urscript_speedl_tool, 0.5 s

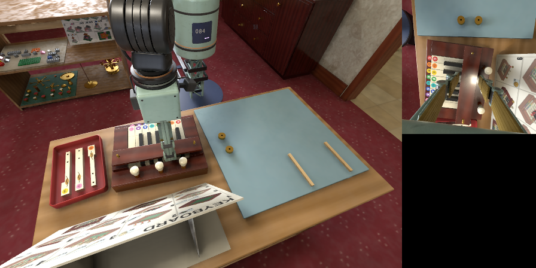R -88 471 333, 0 100 0, 23 0 -97, 64. Camera 1332, 2 78 62, 100 -2 0

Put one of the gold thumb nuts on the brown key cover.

speedl(in_tool([0.035, 0.002, -0.081, 0.00, 0.00, -0.36]), a=5)
rq_move(162)
